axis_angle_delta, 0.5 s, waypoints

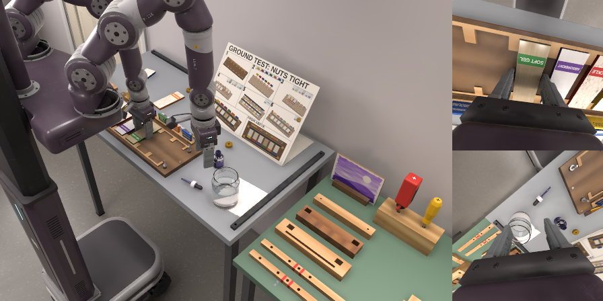R 242 -409 1003, 0 0 -100, 43 90 0, 66. L 279 -42 853, -1 1 -100, 0 100 1, 55. Base. Camera -353 -1056 1828, 54 50 -68, 70 -72 2

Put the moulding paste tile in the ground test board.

right position: 0.0 0.0 0.0; rotation: -0.85 0.06 0.52 0.2
left position: 1.4 1.4 4.0; rotation: -0.36 -0.56 0.75 0.6
base: 0.0 0.0 -0.1
